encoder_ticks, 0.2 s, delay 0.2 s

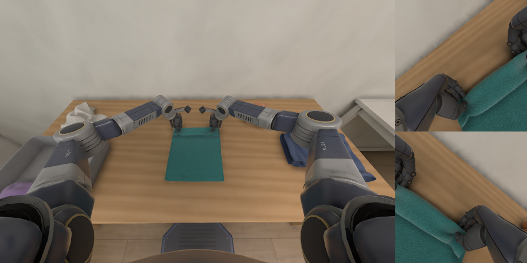R joints 21 78 -102 62 72 -54 46, 602 -89 820, -27 7 -96, 96 7 -26, 8, tips 16 39 122, 21 62 125, 4 62 125, -12 58 122, -28 60 109. L joints 25 72 -93 62 66 -59 40, 605 109 820, -27 -8 -96, -96 8 27, 7, tips 17 -38 123, 21 -60 124, 4 -61 125, -13 -58 122, -27 -59 110. Torso joints 571. Base. Head 0 52. Camera 110 0 1426, 62 0 -79, 0 -100 0
2293,2931,886,2751,2869,1432,2576,8,16,39,122,21,62,125,4,62,125,-12,58,122,-28,60,109,2331,2866,995,2749,2794,1378,2500,7,17,-38,123,21,-60,124,4,-61,125,-13,-58,122,-27,-59,110,571,0,0,2048,2047,2636

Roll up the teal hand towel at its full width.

2358,2952,829,2909,2669,1501,2789,0,16,49,119,21,53,123,4,59,123,-12,58,122,-28,59,109,2409,2867,937,2912,2614,1443,2680,0,17,-51,119,20,-53,123,4,-56,124,-13,-56,122,-27,-58,110,571,0,0,2048,2048,2636
